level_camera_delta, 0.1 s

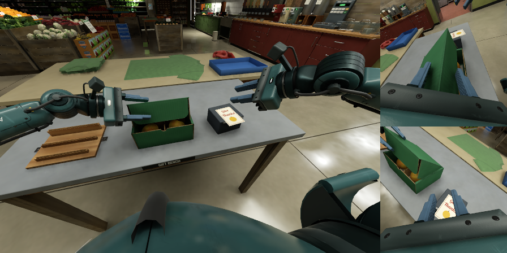R 150 202 366, -59 53 61, 41 -45 79, 34. L -153 254 362, 84 35 42, 20 52 -83, 56. Base. Head -13 43. Camera 416, 0 68 73, 100 0 0

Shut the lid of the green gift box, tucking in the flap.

R523496503512490490500 L499519493512504498502 B500500500
